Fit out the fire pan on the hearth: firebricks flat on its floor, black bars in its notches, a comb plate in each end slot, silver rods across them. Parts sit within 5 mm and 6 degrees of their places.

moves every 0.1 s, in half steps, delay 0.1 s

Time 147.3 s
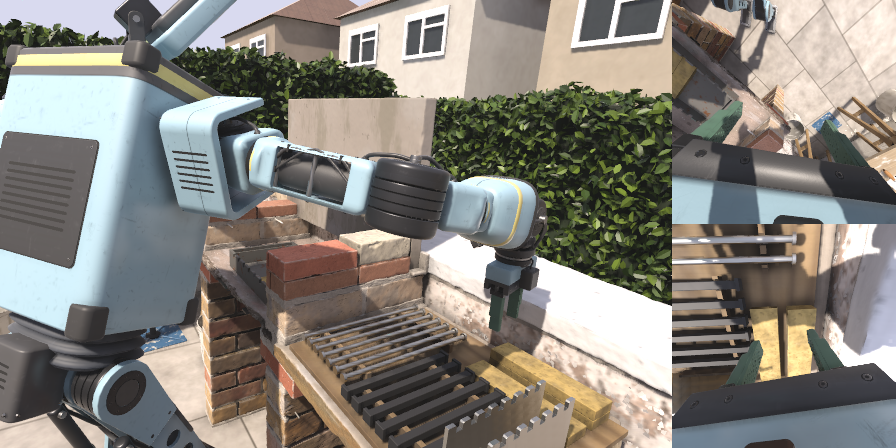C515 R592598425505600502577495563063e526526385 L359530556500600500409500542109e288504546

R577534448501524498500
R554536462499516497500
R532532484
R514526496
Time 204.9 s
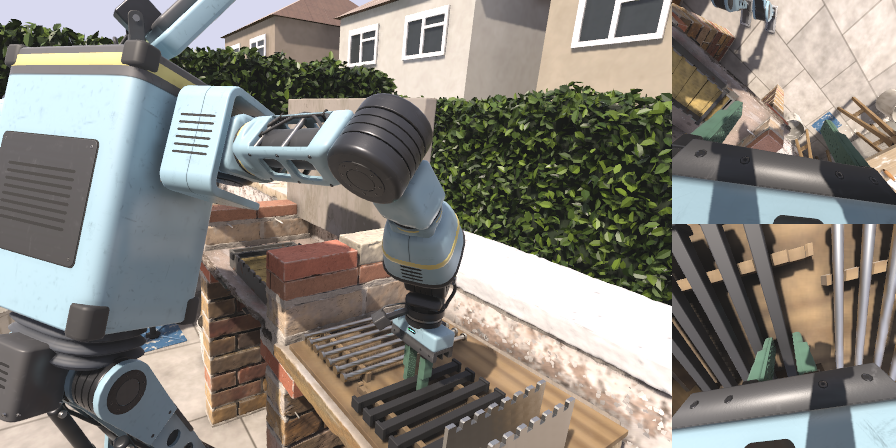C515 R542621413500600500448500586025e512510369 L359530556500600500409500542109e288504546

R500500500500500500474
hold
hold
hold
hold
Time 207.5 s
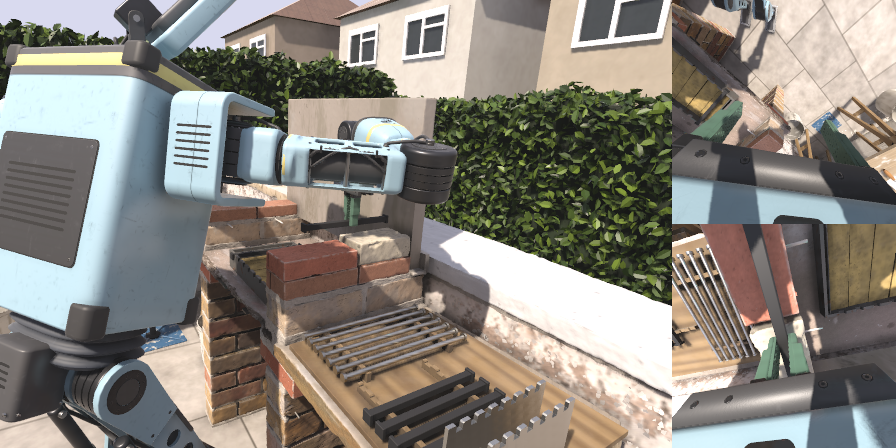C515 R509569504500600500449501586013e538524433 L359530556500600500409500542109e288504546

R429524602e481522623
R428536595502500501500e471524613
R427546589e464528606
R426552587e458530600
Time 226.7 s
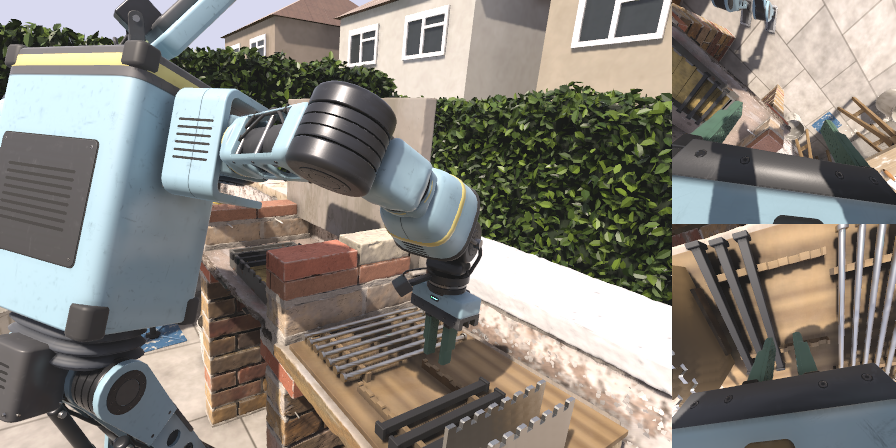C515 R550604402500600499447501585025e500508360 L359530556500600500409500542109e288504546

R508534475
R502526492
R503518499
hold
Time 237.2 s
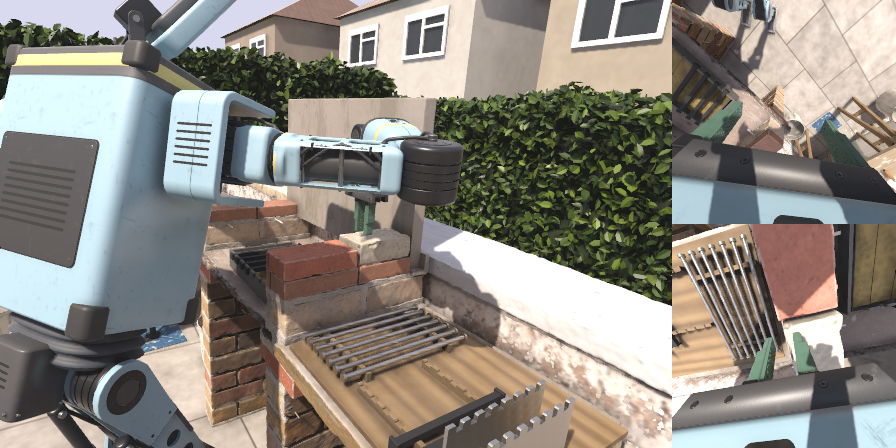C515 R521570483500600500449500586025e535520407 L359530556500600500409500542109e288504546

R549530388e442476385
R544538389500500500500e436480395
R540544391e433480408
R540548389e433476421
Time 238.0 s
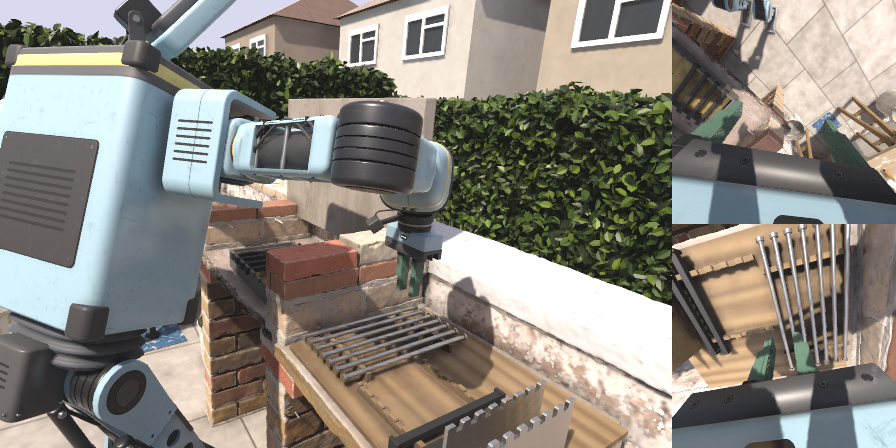C515 R541586434500600499448501586025e509510367 L359530556500600500409500542109e288504546

R540548391e458494469
R541550390e468500479
R539548393500500500500e475506483
R536544403
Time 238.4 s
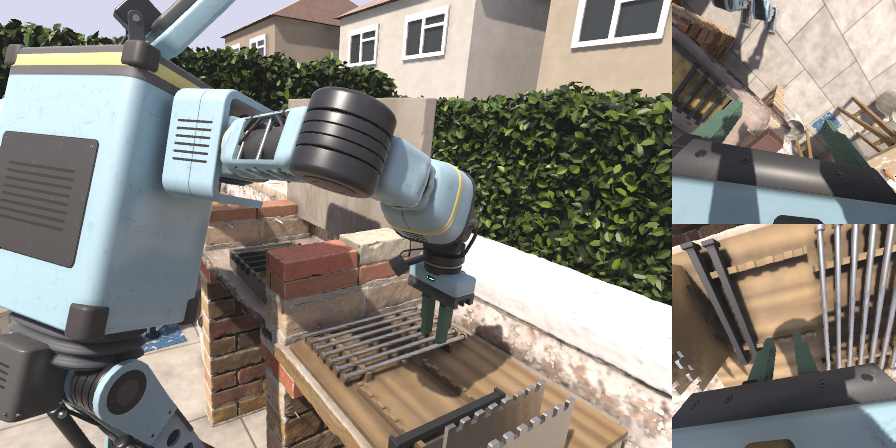C515 R550598406500600498448501585025e499509359 L359530556500600500409500542109e288504546

R530540418
R519538448
R510532476
R504524493
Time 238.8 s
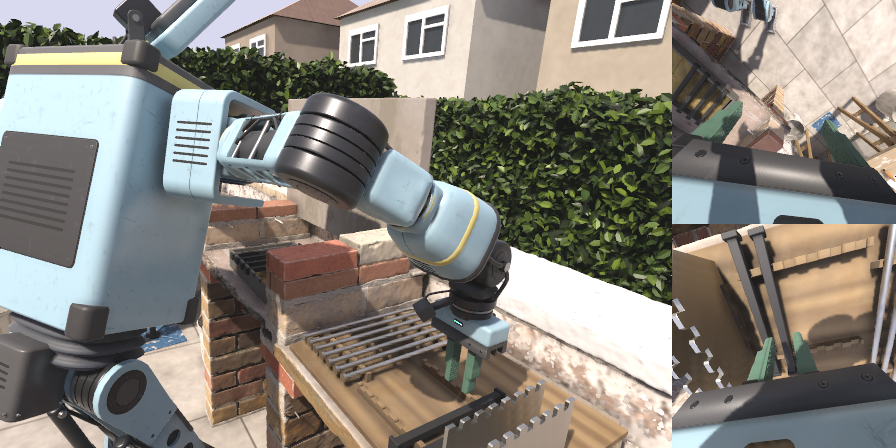C515 R555606392500600499448501585025e498511358 L359530556500600500409500542109e288504546

R500518500
hold
R500502500
hold
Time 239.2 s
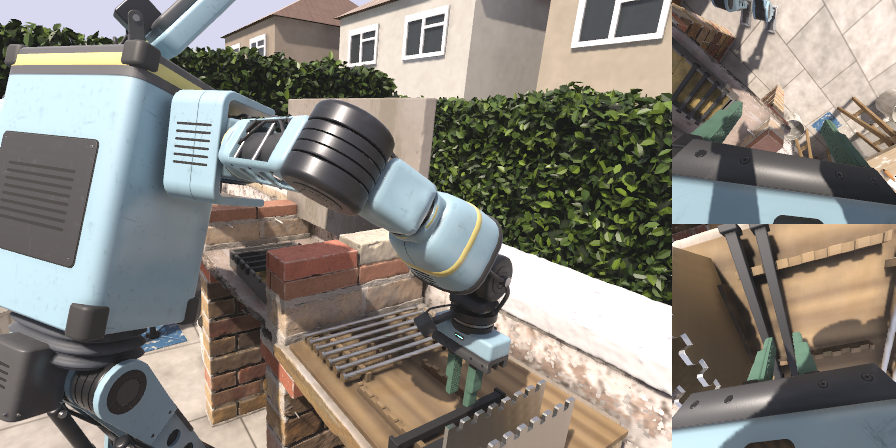C515 R556610391500600498448502585025e500512359 L359530556500600500409500542109e288504546

hold
hold
R500512500502502501500
R499524502
R501532503e507518504
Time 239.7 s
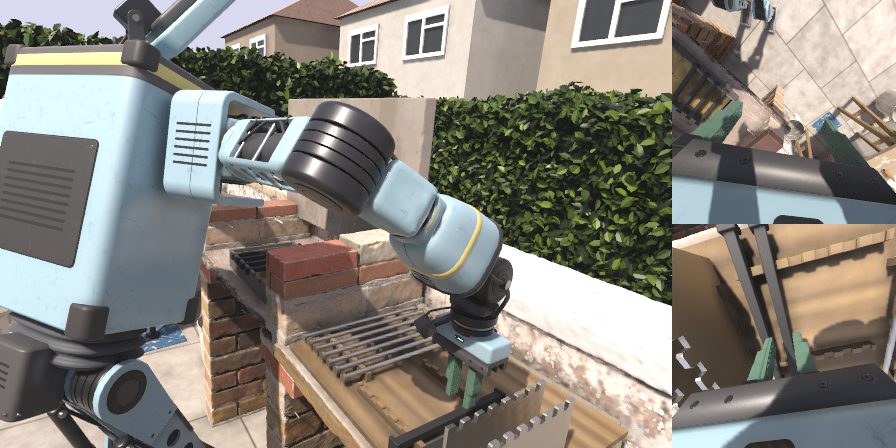C515 R556612391500600499449501586025e500513360 L359530556500600500409500542109e288504546

R500532500502500501500
R500530500
R500526500
R500520500
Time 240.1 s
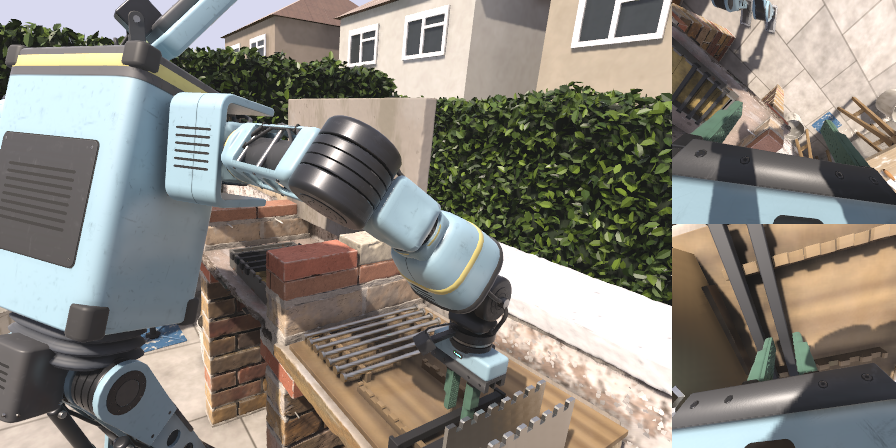C515 R556619391499600500448500586025e502517361 L359530556500600500409500542109e288504546

R500512500
R500506500
R500502500
hold
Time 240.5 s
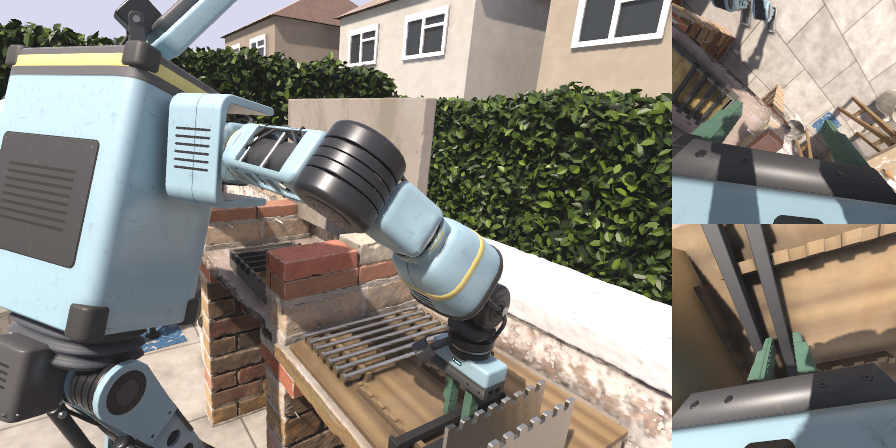C515 R556621391499600500448500586025e503517361 L359530556500600500409500542109e288504546

hold
R500500500500500500474
hold
hold
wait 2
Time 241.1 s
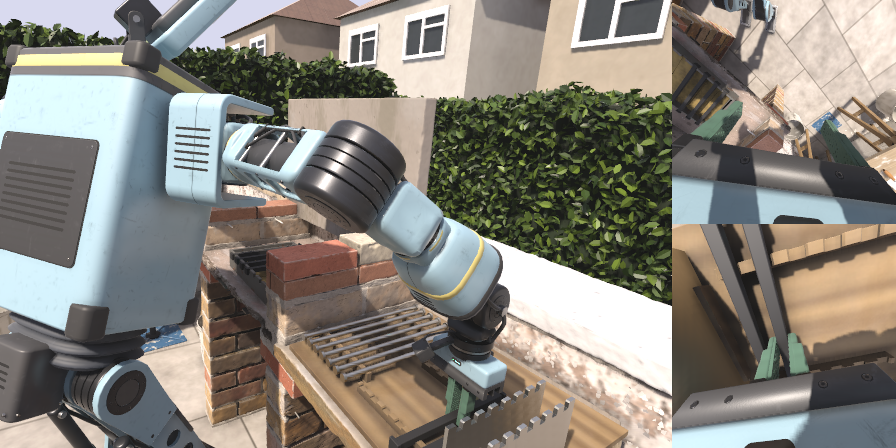C515 R556621391499600500448500586014e503517361 L359530556500600500409500542109e288504546

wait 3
R500478500
R498454508
R486434536
R474426568e488474493
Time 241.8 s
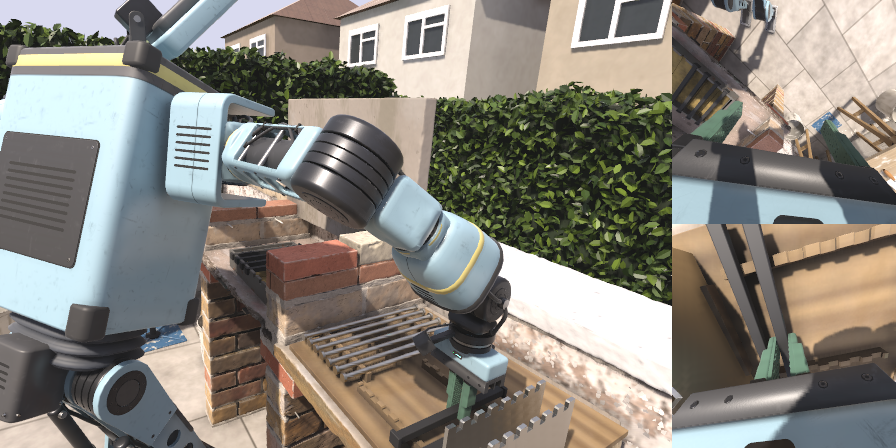C515 R555615392499600500449500586013e501513360 L359530555500600500409500542109e288504546

R467428592e499482502
R465436604e513488510
R462442610e524494519
R461440610500500500500e531498523
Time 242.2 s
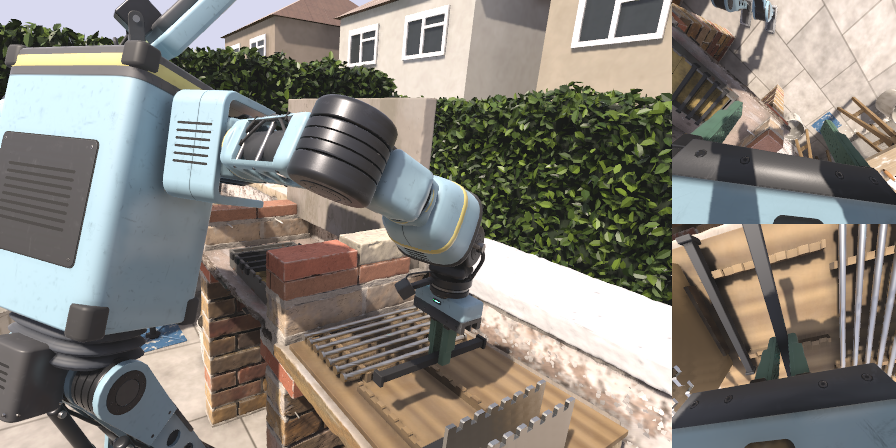C515 R548600413500600500449500586013e503510362 L359530556500600500409500542109e288504546

R460440609e538504529
R460438609e544510535
R460440609500498500500e553514545
R461440610e561518559
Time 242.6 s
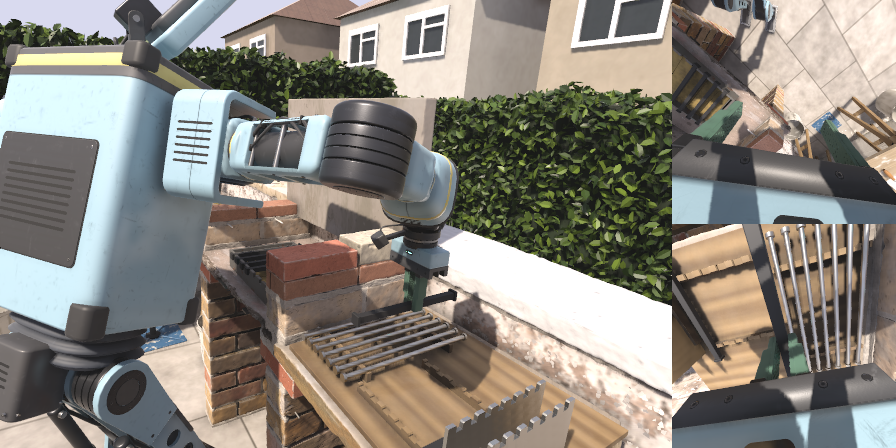C515 R539587437500600500449500586013e512512369 L359530556500600500409500542109e288504546

R463442608e564520570
R461444610499500502500
R459448610
R455454613
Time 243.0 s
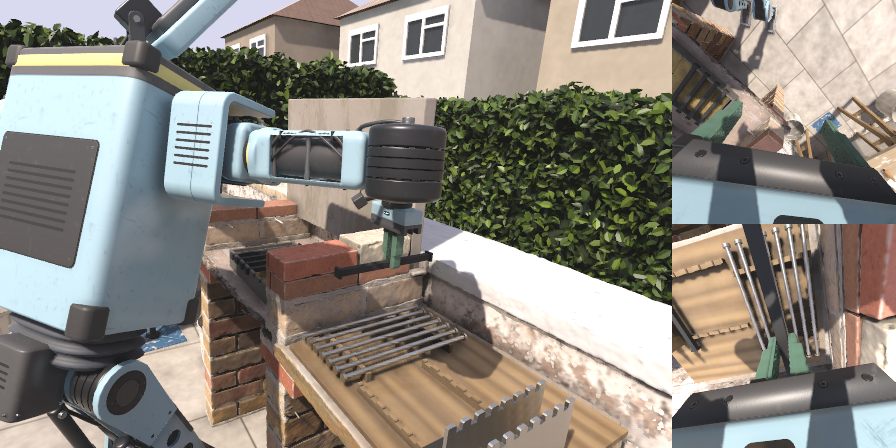C515 R531575461500600500449500586013e527516387 L359530556500600500409500542109e288504546

R450464614
R445474614
R441484614
R436492613501500498500e524512637
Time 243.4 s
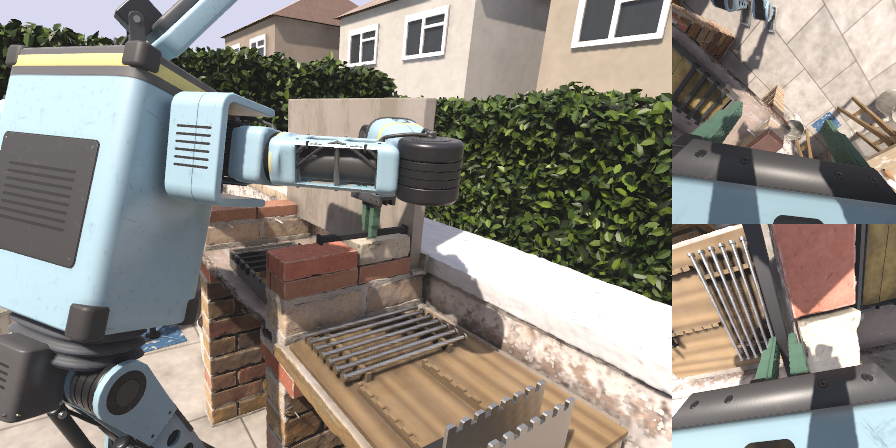C515 R520568486499600500449500586013e537521414 L359530556500600500409500542109e288504546

R431506610e511510636
R430518605e499514629
R425538597e487524625
R425556588e480530613
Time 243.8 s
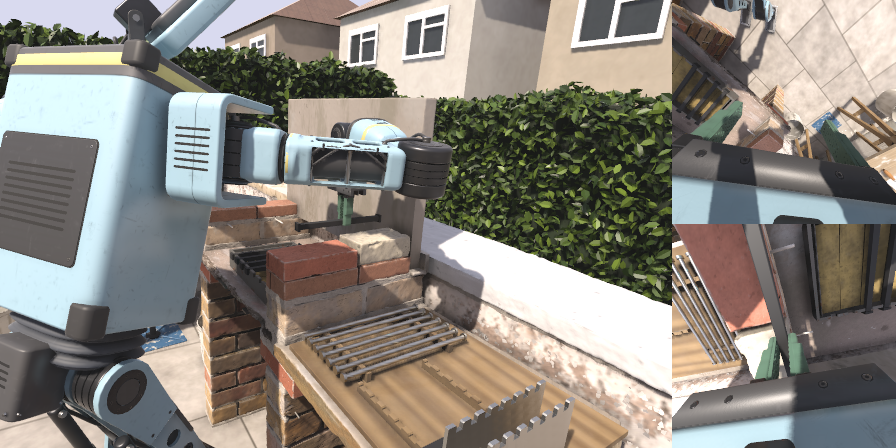C515 R506570507500600500449500586013e538523436 L359530556500600500409500542109e288504546

R425572577e474536600
R427582566e466542589
R428588560e461546579
R431590555e457548574
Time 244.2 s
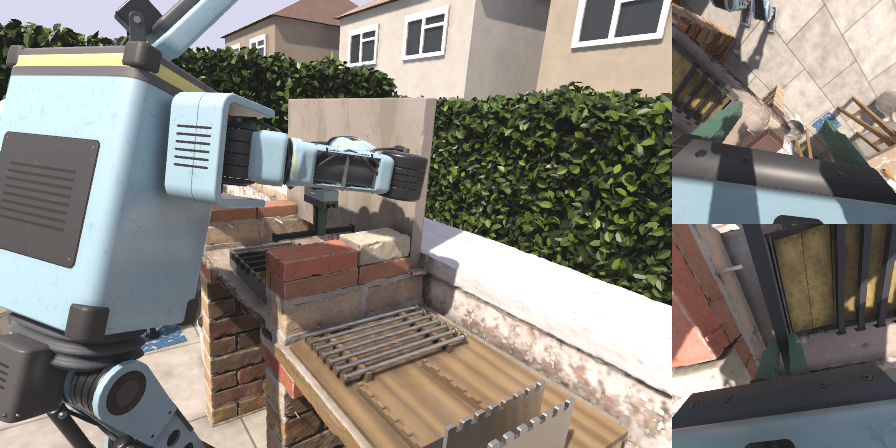C515 R488587526500600500449500586013e530533463 L359530556500600500409500542109e288504546

R437586549e455548564
R448576541e458542552
R466558526e470530531
R485546510e483522513
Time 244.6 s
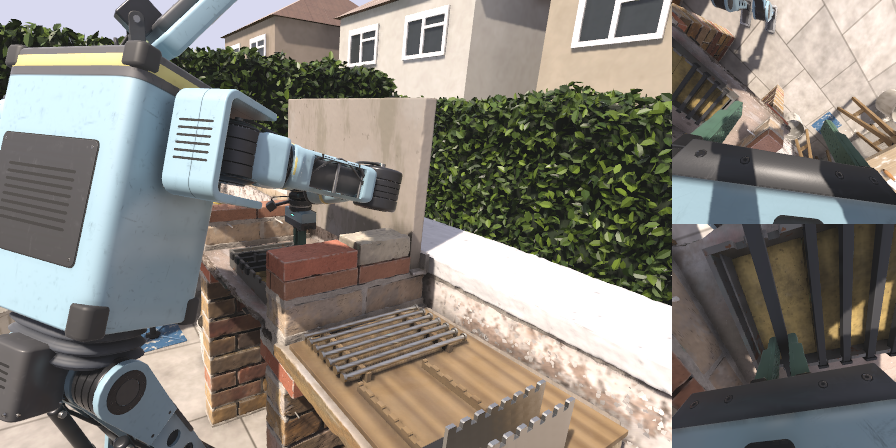C515 R475605536500600500449500586013e522542475 L359530556500600500409500542109e288504546

R498530503
R500518500
R501508498
hold
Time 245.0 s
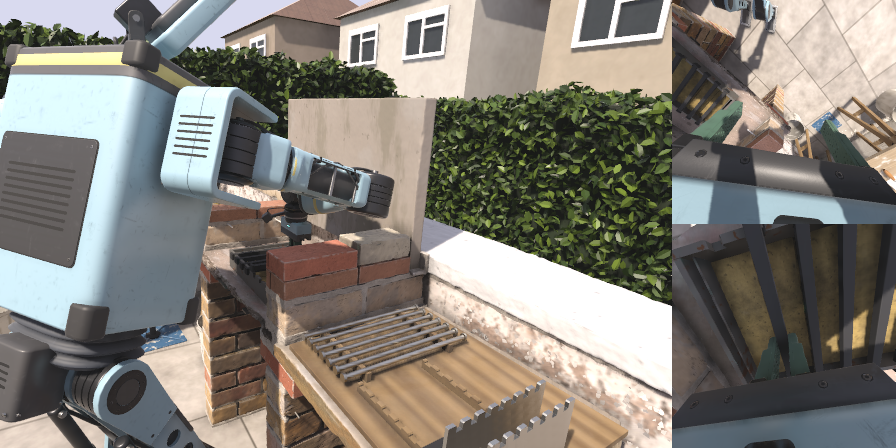C515 R474611536500600501449500586013e521544475 L359530556500600500409500542109e288504546

hold
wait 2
R500500500
R500506500
R500508500
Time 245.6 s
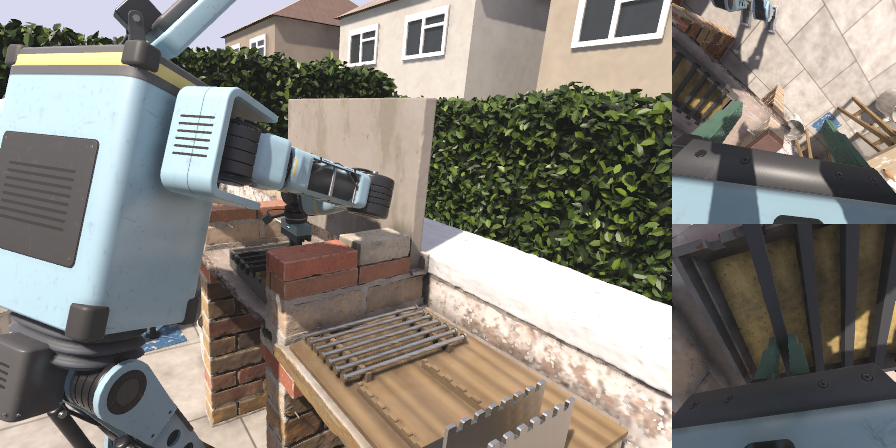C515 R474611536500600501449500586013e520544475 L359530556500600500409500542109e288504546

R500510500
R500510500
R500510500
R500508500
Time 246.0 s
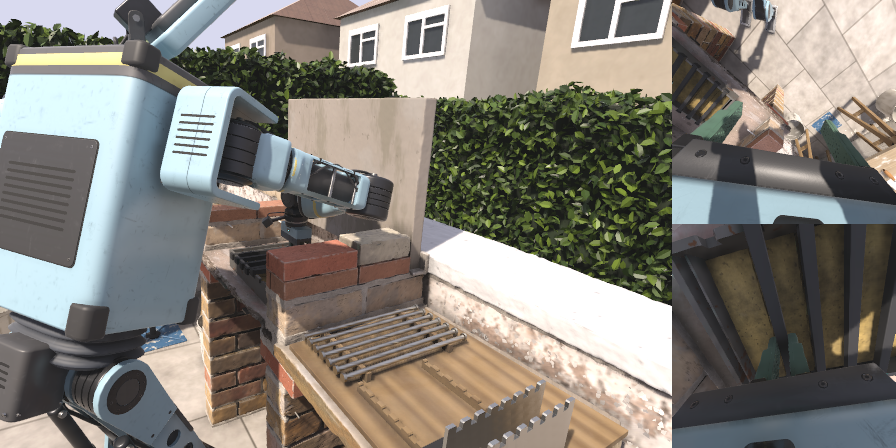C515 R474614536500600500449500586013e520546475 L359530556500600500409500542109e288504546

R500508500
R500508500
R498506499
R498502499
